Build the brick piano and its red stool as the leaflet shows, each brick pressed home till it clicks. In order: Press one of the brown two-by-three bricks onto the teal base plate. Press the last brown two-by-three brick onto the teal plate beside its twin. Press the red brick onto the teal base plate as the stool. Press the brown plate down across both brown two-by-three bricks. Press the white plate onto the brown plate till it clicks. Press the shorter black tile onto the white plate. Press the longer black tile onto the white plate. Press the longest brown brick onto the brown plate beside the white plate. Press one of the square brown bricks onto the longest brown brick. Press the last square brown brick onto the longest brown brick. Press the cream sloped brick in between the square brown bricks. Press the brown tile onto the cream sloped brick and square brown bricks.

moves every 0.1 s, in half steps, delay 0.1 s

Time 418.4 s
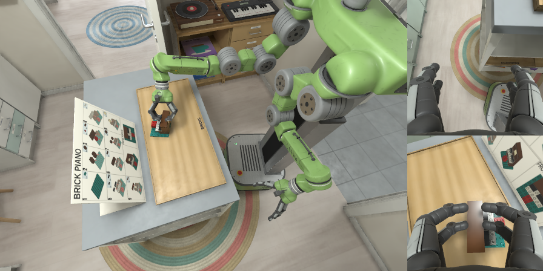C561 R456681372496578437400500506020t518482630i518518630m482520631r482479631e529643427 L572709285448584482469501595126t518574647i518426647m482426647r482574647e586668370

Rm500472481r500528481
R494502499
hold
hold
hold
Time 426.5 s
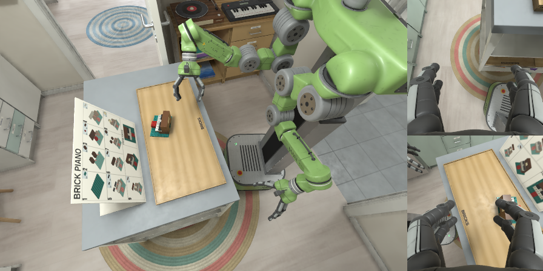C561 R487655384496578437400500506074t518455646i518545647m482545647r482455647e552645434 L572709285448584482469501595126t518574647i518426647m482426647r482574647e586668371

hold
hold
hold
hold
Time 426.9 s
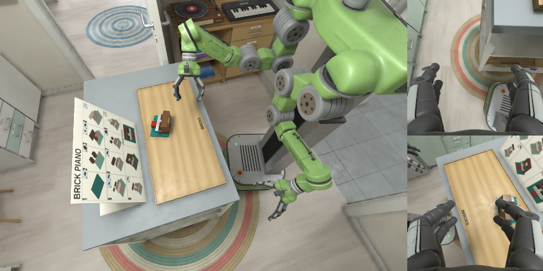C561 R487655384496578437400500506074t518455646i518545647m482545647r482455647e552645434 L572709285448584482469501595126t518574647i518426647m482426647r482574647e586668371

done
